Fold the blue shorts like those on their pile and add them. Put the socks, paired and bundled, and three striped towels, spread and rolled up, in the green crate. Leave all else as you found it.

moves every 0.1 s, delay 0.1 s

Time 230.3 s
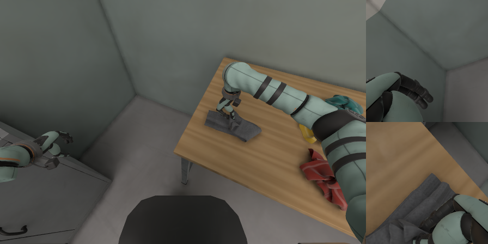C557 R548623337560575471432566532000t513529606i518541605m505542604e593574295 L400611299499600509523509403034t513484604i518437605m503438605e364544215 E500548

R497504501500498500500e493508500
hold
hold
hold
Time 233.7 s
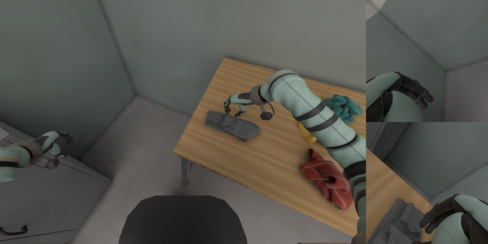C557 R550611335502600501419501559022t512522604i518556605m504557605e612586271 L400611299499600509523509403034t513484604i518437605m503438605e364544215 E500548

R528499484505503509500e515509460
R526500485505503508500
R522500488504503506500
R515499492502502504500
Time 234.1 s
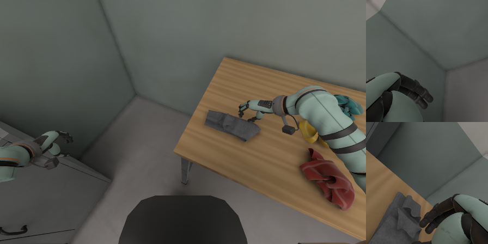C557 R561611329489599510423485562022t512522604i518556605m504557605e619590253 L400611299499600509523509403034t513484604i518437605m503438605e364544215 E500548

R507500496
R502500498
hold
hold
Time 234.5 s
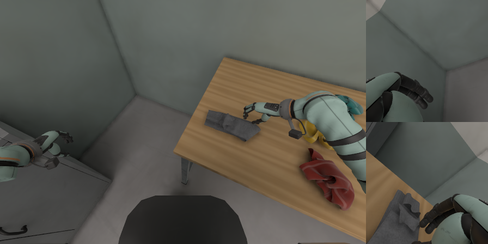C557 R564611328487598511424483563022t512522604i518556605m504557605e621590247 L400611299499600509523509403034t513484604i518437605m503438605e364544216 E500548

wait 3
R499499499
hold
hold
R500498499
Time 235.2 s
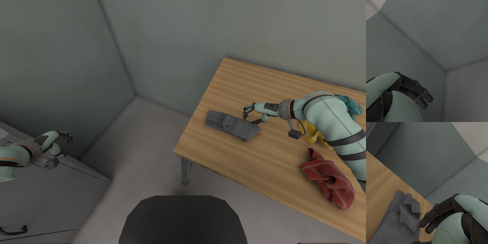C557 R564611328487599511424483563022t512522604i518556605m504557605e621590247 L400611299499600509523509403034t513484604i518437605m503438605e364544215 E500548

hold
R503500498t500494500i500506500m500506500
R508502497501500501500t500488500i500512500m500512500
R513506496502500502500t500488500i500512500m500512500
R518510494502499502500
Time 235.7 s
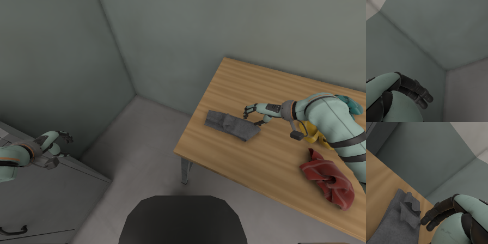C557 R565612327486598512424482563032t512518604i518561605m503562605e621590246 L400611299499600509523509403034t513484604i518437605m503438605e364544215 E500548

R518514494502499502500
R515518495502499502500
R510520497502499502500
R504521499e489515493
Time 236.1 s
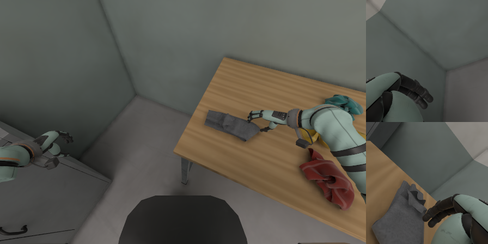C557 R573620325482597515424477561047t512510604i518569605m503570605e620594239 L400611299499600509523509403034t513484604i518437605m503438605e364544216 E500548

R499520500
R496514500500500500500
R497507500
R499502500
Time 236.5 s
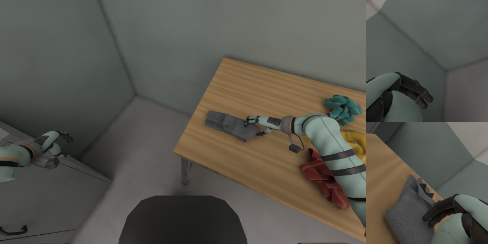C557 R572628326481597515424476561048t512510604i518569605m503570605e616599237 L400611299499600509523509403034t513484604i518437605m503438605e364544216 E500548

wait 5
R501498499
hold
hold
hold
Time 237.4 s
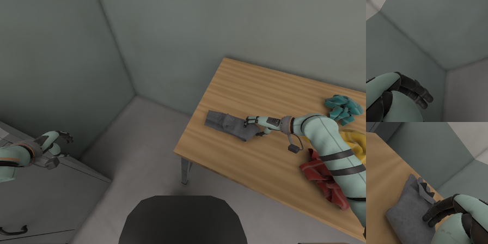C557 R572628326481597515424476561048t512510604i518569605m503570605e616599237 L400611299499600509523509403034t513484604i518437605m503438605e364544216 E500548

R500500500
R500502500
R500503499
R500503499
hold
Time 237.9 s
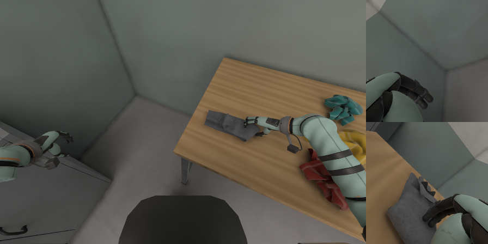C557 R572629326481597515424476561048t512510604i518569605m503570605e615600237 L400611299499600509523509403034t513484604i518437605m503438605e364544216 E500548

hold
hold
Rt501499500
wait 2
R499500498t500506500i500495500m500495500
hold
